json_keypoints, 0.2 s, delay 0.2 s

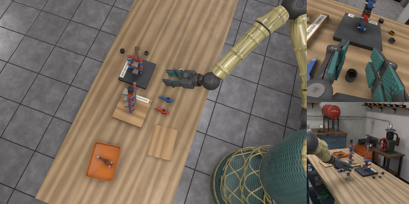R 791 -214 75, 87 -1 -50, -1 -100 0, 44. Camera 689 436 1364, 9 -36 -93, -94 -35 4
{"arm": {"points": [687.0, -213.1, 134.2, 791.4, -181.8, 74.8, 790.9, -245.7, 74.5]}}

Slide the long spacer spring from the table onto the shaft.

{"arm": {"points": [685.2, -213.1, 127.2, 789.4, -181.6, 67.4, 789.0, -245.6, 67.2]}}
